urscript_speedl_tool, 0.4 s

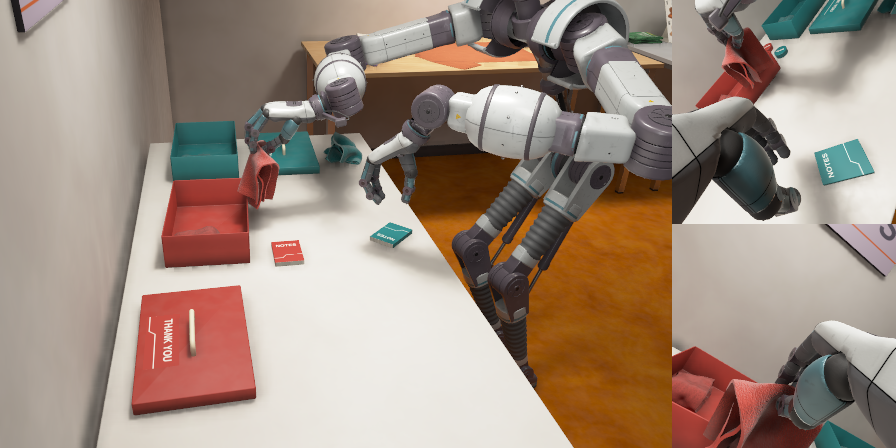R -183 578 1488, -54 84 -7, -83 -55 -12, 4, tips 18 49 151, 30 72 154, 6 75 154. L 147 633 1343, 12 99 -5, 91 -13 -38, 43, tips 21 -26 153, 30 -90 155, 6 -90 154. Base. Camera 789, 1 47 88, 100 -2 0

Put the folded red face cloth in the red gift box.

speedl(in_tool([0.000, 0.000, 0.000, 0.00, 0.00, 0.00]), a=5) # right
rq_move(255) # right
set_thumb([0.000, 0.000, 0.000]) # right
set_index([0.000, 0.000, 0.000]) # right
set_middle([0.000, 0.000, 0.000]) # right
speedl(in_tool([0.000, 0.000, 0.000, 0.00, 0.00, 0.00]), a=5) # left
rq_move(163) # left
set_thumb([0.000, 0.000, 0.000]) # left
set_index([0.000, 0.000, 0.000]) # left
set_middle([0.000, 0.000, 0.000]) # left
set_base([-0.005, -0.046, -0.001])
